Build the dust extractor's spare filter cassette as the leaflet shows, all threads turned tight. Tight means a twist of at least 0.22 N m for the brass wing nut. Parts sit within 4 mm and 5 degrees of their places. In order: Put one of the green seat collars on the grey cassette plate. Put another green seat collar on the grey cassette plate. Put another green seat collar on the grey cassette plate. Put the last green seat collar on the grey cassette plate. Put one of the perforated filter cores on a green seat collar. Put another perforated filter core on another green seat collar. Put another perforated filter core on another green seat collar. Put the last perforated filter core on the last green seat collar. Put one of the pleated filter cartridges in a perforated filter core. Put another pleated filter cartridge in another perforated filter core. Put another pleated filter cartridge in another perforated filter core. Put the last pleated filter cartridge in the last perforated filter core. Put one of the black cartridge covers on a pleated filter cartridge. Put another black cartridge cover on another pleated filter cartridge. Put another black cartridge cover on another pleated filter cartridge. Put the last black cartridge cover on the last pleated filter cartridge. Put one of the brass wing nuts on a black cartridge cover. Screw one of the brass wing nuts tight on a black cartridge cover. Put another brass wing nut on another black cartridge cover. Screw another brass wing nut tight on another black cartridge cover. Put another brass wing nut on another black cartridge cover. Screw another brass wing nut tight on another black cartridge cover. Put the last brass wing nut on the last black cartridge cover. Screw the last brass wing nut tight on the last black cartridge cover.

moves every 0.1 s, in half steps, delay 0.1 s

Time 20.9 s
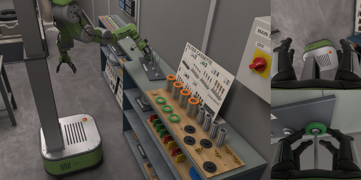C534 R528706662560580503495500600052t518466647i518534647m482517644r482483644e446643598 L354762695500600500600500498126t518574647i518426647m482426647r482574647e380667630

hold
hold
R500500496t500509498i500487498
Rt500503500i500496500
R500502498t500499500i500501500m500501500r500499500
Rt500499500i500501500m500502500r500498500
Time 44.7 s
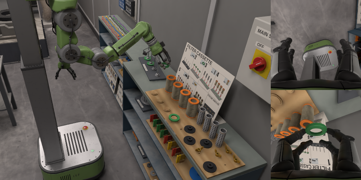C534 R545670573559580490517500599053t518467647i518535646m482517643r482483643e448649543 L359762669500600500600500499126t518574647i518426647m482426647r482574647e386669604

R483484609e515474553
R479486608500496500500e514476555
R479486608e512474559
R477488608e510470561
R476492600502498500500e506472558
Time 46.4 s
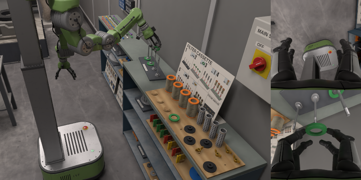C534 R536667620560580491515500599053t518467647i518535646m482517643r482483643e452637567 L359762670500600500600500499126t518574647i518426647m482426647r482574647e386669604

R500498496
hold
hold
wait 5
R500518498
R498542496
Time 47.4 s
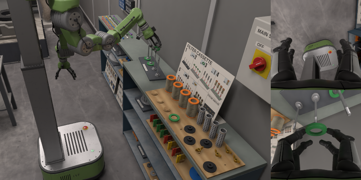C534 R537668620560580491515500599053t518467647i518535646m482517643r482483643e452637567 L359762670500600500600500499126t518574647i518426647m482426647r482574647e386669604

R498574496
R498596496502500498500
R498608498
R498608498
R498598498
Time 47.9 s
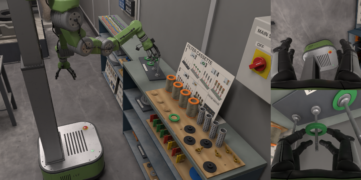C534 R536690619560580491515500599053t518467647i518535646m482517643r482483643e450644565 L359762670500600500600500499126t518574647i518426647m482426647r482574647e386669604

R498582498
R498556498
R498532498
R498516496500498500500
hold
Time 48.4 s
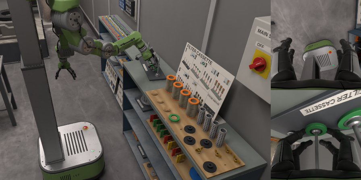C534 R536706619560579491515500599052t518467647i518535646m482517643r482483643e450649565 L359762670500600500600500499126t518574647i518426647m482426647r482574647e386669604

hold
R500502498t500506499i500491499
Rt500499500i500499500
R500504498i500501500m500501500r500499500
Rt500499500i500502500m500502500r500498500
Rt500498500i500503500m500503500r500497500
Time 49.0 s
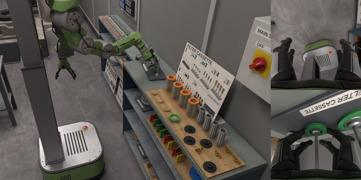C534 R536706620560579492514500599055t518465647i518536646m482518643r482482643e450649565 L359762670500600500600500499126t518574647i518426647m482426647r482574647e386669604

R496500496t500497500i500504500m500504500r500496500
R482492499t500491500i500510500m500515502r500485502
R462480502t500485500i500517500m500524503r500477503
R438462504t500490500i500513500m500521502r500479502
R418450501t500498500i500504500m500514501r500486501
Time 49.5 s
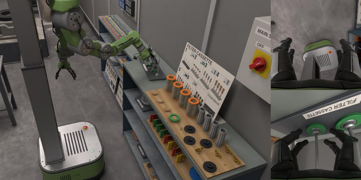C534 R529703620560580492514500599083t518451647i518551646m482539646r482461646e446651563 L359762670500600500600500499126t518574647i518426647m482426647r482574647e386669604

R411442488i500497500
R418440469500502500500i500494500
R444444443t500501500
R477450423m500501500r500499500
R508460407e484500445 Le500502500
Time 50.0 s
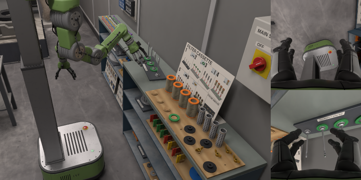C534 R513689610560579492514499599077t518454647i518546646m482545647r482455647e434655552 L359762670500600500600500499126t518574647i518426647m482426647r482574647e386669604

R528468398498504500500
R541478395
R547484395
R549490395
R549492395
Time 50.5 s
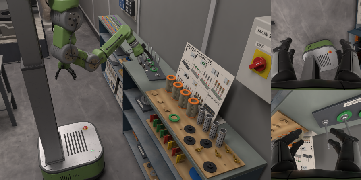C534 R523683584560580491515499599076t518454647i518546646m482546647r482454646e432656538 L359762669500600500600500499126t518574647i518426647m482426647r482574647e386669604

R548494397498504500500
R546496397
R546498397
R543500395500502498500
R539500393
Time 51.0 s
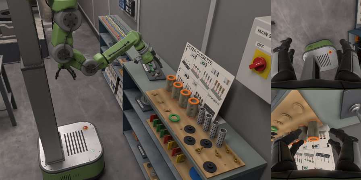C534 R535683558560580490517500599076t518454647i518546646m482546647r482454646e433658531 L359762669500600500600500499126t518574647i518426647m482426647r482574647e386669604

R535500392
R531500394
R529502392498502500500
R525500390
R521504390500502500500e507494480 Le500502500
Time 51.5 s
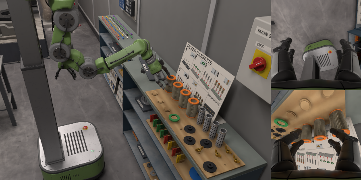C534 R544683530559580490517500598076t518454647i518546646m482546647r482454646e434658525 L359762669500600500600500499126t518574647i518426647m482426647r482574647e386669604

R517514391
R512526397500502498500
R507542419
R503554448
R500546474498502500500
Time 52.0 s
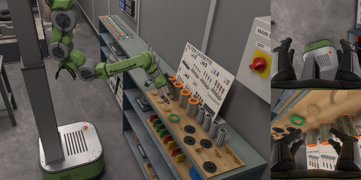C534 R547692507560580490518499598076t518454647i518546646m482546647r482454646e435660521 L359762669500600500600500499126t518574647i518426647m482426647r482574647e386669604

R499530492
R500514500
hold
hold
hold
R498498500
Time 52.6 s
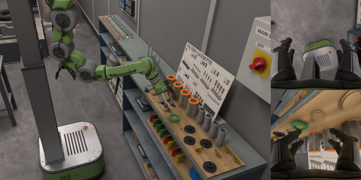C534 R547696506559580489519500598076t518454647i518546646m482546647r482454646e435661521 L359762669500600500600500499126t518574647i518426647m482426647r482574647e386669604

hold
R498498502
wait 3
B500496500
B500484499
R498500498 B500469499
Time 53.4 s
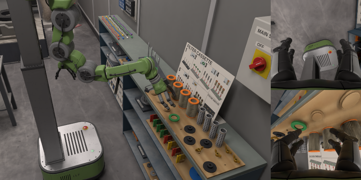C534 R547696505560580488519500598076t518454647i518546646m482546647r482454646e435661518 L359762669500600500600500499126t518574647i518426647m482426647r482574647e386669602

B501459498
B501459498
B501469498
B500486500
hold
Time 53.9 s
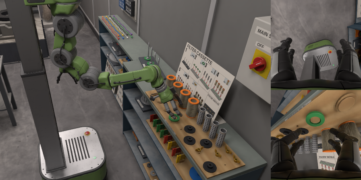C534 R554697487559580489519499598076t518454647i518546646m482546647r482454646e441661504 L366761652500600501600500498126t518574647i518426647m482426647r482574647e392669587

hold
hold
hold
hold
hold
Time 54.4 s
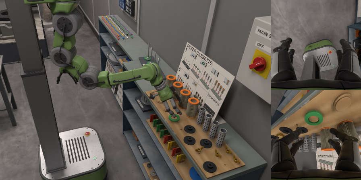C534 R553696489560579488519501598076t518454647i518546646m482546647r482454646e441661504 L365763653501600499600499499126t518574647i518426647m482426647r482574647e392669587

hold
hold
hold
hold
hold
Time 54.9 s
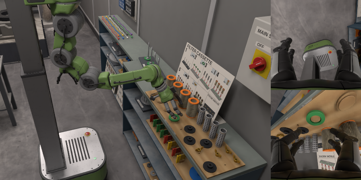C534 R553696488559580488519500598076t518454647i518546646m482546647r482454646e441661503 L366762653500600500600500498126t518574647i518426647m482426647r482574647e393669587

hold
hold
hold
hold
R500512500t500505500i500495500m500495500r500505500
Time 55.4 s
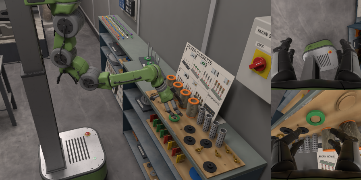C534 R553696488559580488519500598076t518454647i518546646m482546647r482454646e441661503 L366762652500600500600500498126t518574647i518426647m482426647r482574647e393669587

R500528498
R500540498t500505500
R498542498i500495500m500495500r500505500
R498534500t500507499i500489499m500490499r500510499
R498524500t500501500i500499500m500499500r500500501
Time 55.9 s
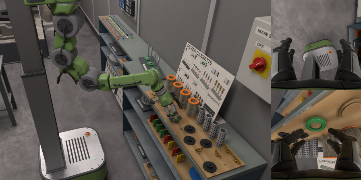C534 R554704488559580488519500598066t518459647i518541646m482541647r482459647e440662503 L366762652500600500600500498126t518574647i518426647m482426647r482574647e393669587

R498512500t500499500i500503500m500503500r500497500
hold
hold
hold
Rt500503500i500497500m500497500r500503500
Rt500508500i500491500m500491500r500509500
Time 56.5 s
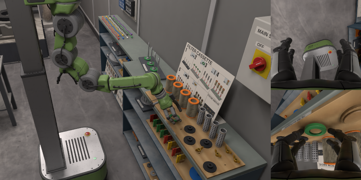C534 R553707488559580488519500598064t518460647i518540646m482540646r482460646e440663503 L366762652500600500600500498126t518574647i518426647m482426647r482574647e393669587

Rt500512500i500488500m500488500r500512500
Rt500512500i500488500m500488500r500512500
Rt500499500i500501500m500489500r500511500
Rt500503499i500494499m500498499r500502499
Rt500507498i500487498m500496498r500504498
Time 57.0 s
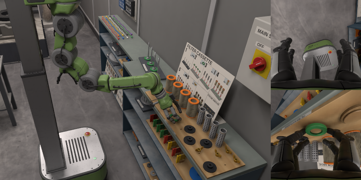C534 R553707488559580488519500598054t518466647i518536647m482527646r482473647e440663503 L366762652500600500600500498126t518574647i518426647m482426647r482574647e393669587

Rt500511497i500484497m500494497r500507497
R500496500r500507498
R500480500t500512498i500483497m500494499r500506499
R498458502i500482497
R497434512i500483497
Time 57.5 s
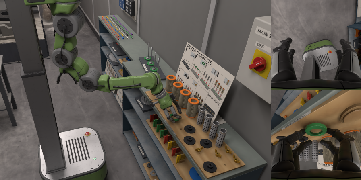C534 R554704488559580488519500598053t518467647i518535647m482519644r482482644e440662503 L366762652500600500600500498126t518574647i518426647m482426647r482574647e393669587

R496418528500500504500
R493418555503500510500
R493428577503498514500
R492442593503498518500
R490452601503498518500
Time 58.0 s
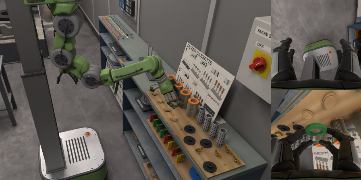C534 R552686500554584490519500598053t518467647i518535647m482517644r482483644e446656506 L366762652500600500600500498126t518574647i518426647m482426647r482574647e393669587

R489458605503498518500
R487462605503498516500
R487466605503498514500
R487468607503498510500
R487472607502498506500
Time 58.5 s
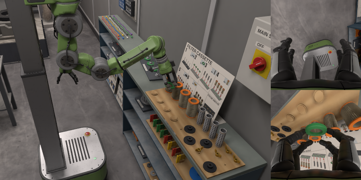C534 R549678525543590492517501598052t518467647i518535647m482517644r482483644e453651513 L366762652500600500600500498126t518574647i518426647m482426647r482574647e393669587

R487474607
R487476607502498498500e513478543
R485478607500498494500e509482544
R485480605499498492500e505488546
R483482607499498488500e501492546
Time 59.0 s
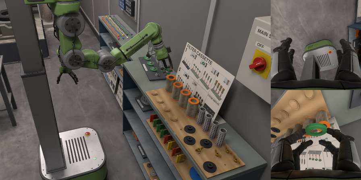C534 R546671556543590492516501599052t518467647i518535647m482517644r482483644e457645527 L366762652500600500600500498126t518574647i518426647m482426647r482574647e392669587

R485482607499498484500e495490548
R483484607499498482500
R485484605499498482500
R484486603499498482500
R486492593499498486500
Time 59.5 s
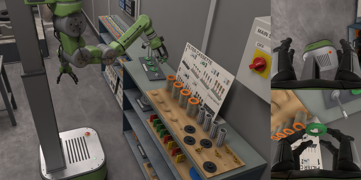C534 R543667581554584491515501599052t518467647i518535647m482517644r482483644e456643537 L366762653500600500600500498126t518574647i518426647m482426647r482574647e393669587

R487498577501498492500
R491502551502498496500
R496506526
R499506508
hold
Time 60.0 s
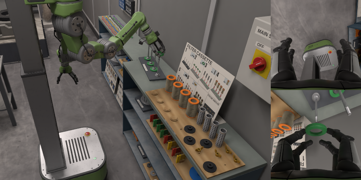C534 R541667599560579491515500599052t518467647i518535647m482517644r482483644e456640547 L366762653500600500600500498126t518574647i518426647m482426647r482574647e393669587

hold
hold
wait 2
R500498496
R500498494
hold
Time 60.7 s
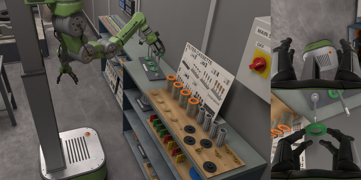C534 R541667599560580491514500599052t518467647i518535647m482517644r482483644e456640547 L366762653500600500600500498126t518574647i518426647m482426647r482574647e393669587

hold
hold
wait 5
R498518498 Le502510496
R498542496
R498574496
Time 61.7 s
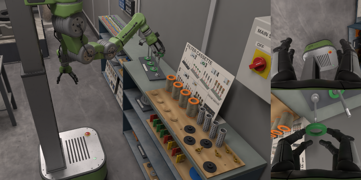C534 R540670599560580491514500599052t518467647i518535647m482517644r482483644e456641547 L366762653500600500600500498126t518574647i518426647m482426647r482574647e393670587

R500592498
R498612498
R498610498
R498600496
R498582496
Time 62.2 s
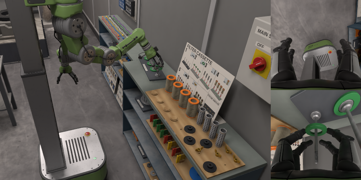C534 R541698599560580491515501599052t518467647i518535647m482517644r482483644e454651545 L366762653500600500600500498126t518574647i518426647m482426647r482574647e393671587

R498558498
R498534498
R498514498
hold
hold
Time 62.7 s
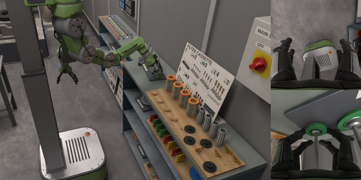C534 R541706599560579492514500599052t518467647i518535647m482517644r482483644e454653544 L366762653500600500600500498126t518574647i518426647m482426647r482574647e393671587

R498504498500500500500t500506499i500491499
Rt500499500i500499500
R500506496i500501500m500501500r500499500
R500506496t500499500i500502500m500502500r500498500
Rt500499500i500503500m500503500r500497500
R496502496t500497500i500503500m500504500r500496500
R480494499t500491500i500510500m500515502r500485502
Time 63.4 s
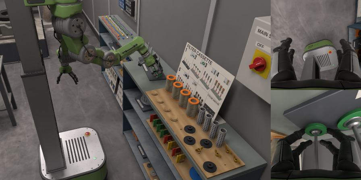C534 R540706599560579492514500599057t518464647i518537646m482520644r482480644e454653544 L366762653500600500600500498126t518574647i518426647m482426647r482574647e393671587

R460480501t500488499i500513500m500520502r500480502
R436460498500502500500t500493500i500511500m500518502r500482502
R419446489500506502500t501500500i500502500r500489501
R427440463501512508500t500504500i500496500m500505501
R450440435501518512500i500494500
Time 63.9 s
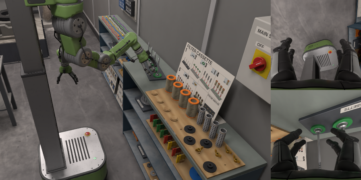C534 R525696596558581490518499598075t519456647i518547646m482541646r482459646e445656539 L366762653500600500600500499126t518574647i518426647m482426647r482574647e393671587

R480448409503524516500t500502500i500495500r500499500
R503458394503530518500
R521466386503532518500
R529470388505532518500e522478469 Le500502500
R537476387507532518500
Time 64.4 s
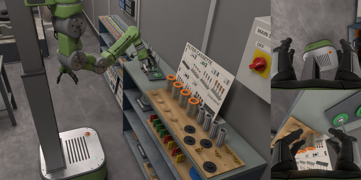C534 R524687573545588483538499593068t518458647i518543646m482542647r482459646e445655531 L366762652500600500600500498126t518574647i518426647m482426647r482574647e393671587

R541478387507532518500
R545482387507532516500
R547482389507532516500
R549486391509530515500
R551484393511530513500
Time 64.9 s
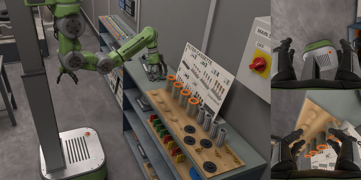C534 R536682542524595480564500577068t518458647i518542646m482542647r482459646e456648522 L366762652500600500600500498126t518574647i518426647m482426647r482574647e393671586

R551488393513530513500
R551488393513530513500
R553488392513530511500
R551488393513530509500
R551488395515530509500e563462452
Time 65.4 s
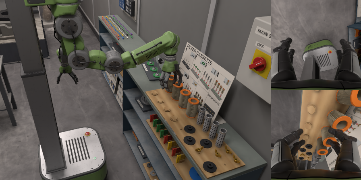C534 R550679515508599488582500557068t518458647i518542646m482542647r482459646e472641512 L366762652500600500600500499126t518574647i518426647m482426647r482574647e393671587

R551490393515530509500e565458446
R551492393512526507500e561458444
R550494397512524503500e554460442
R544496407510518501500e549464447 Le500502498
R537500420506510500500
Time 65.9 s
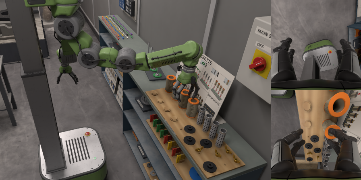C534 R563678488500600499593501537068t518458647i518542646m482542647r482459646e488630498 L366762652500600500600500498126t518574647i518426647m482426647r482574647e393671586

R525506446502504498500
R512508471500502498500
R503506490
hold
hold
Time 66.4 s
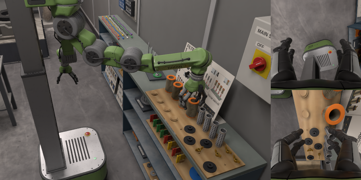C534 R567680480499600500594500535068t518458647i518542646m482542647r482459646e492627493 L366762652500600500600500498126t518574647i518426647m482426647r482574647e393671586

hold
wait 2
R498498502
R498498504
hold
hold
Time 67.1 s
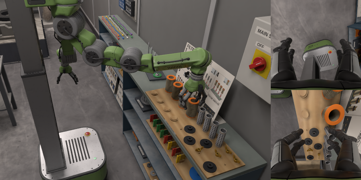C534 R567680481500600500594500535068t518458647i518542646m482542647r482459646e491628494 L366762652500600500600500498126t518574647i518426647m482426647r482574647e393671586

hold
B504498500
B514494500
B527488500
B535485499
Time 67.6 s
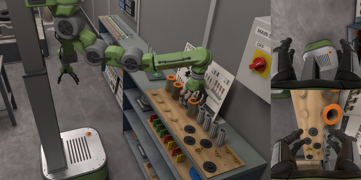C534 R571679481501600500594499535068t518458647i518542646m482542647r482459646e497628493 L371762652501600500600499498126t518574647i518426647m482426647r482574647e399671586

B534485499
B524490499
hold
hold
hold
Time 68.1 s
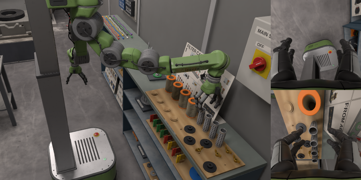C534 R585681479499600500594501535068t518458647i518542646m482542647r482459646e508628492 L384762651499600500600501498126t518574647i518426647m482426647r482574647e410671585

hold
hold
hold
hold
hold
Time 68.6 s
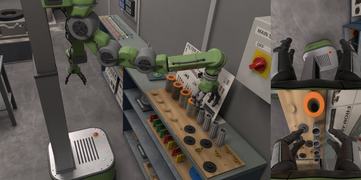C534 R584681480499600500594500535068t518458647i518542646m482542647r482459646e508628492 L383762652500600500600500498126t518574647i518426647m482426647r482574647e409671585

R492492501
hold
hold
hold
hold
